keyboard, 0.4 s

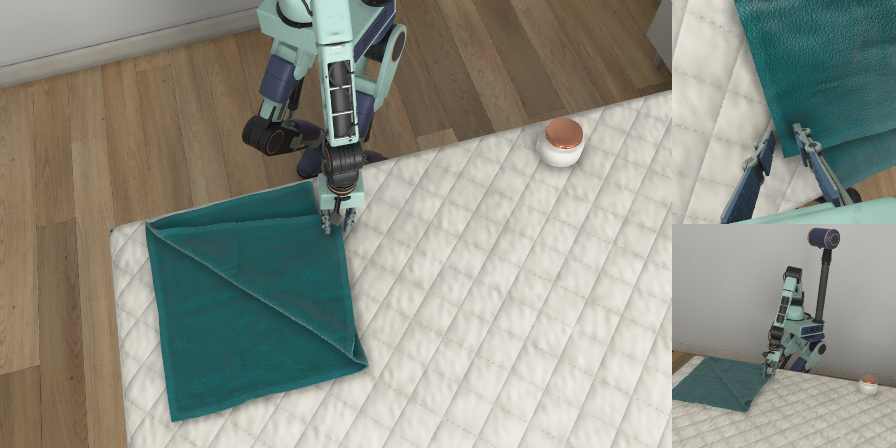R -104 1395 761, -12 99 -1, -99 -12 -10, 33. Camera 2039, -7 88 48, 100 8 0

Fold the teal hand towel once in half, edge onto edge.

> a8 f1 s1 x23
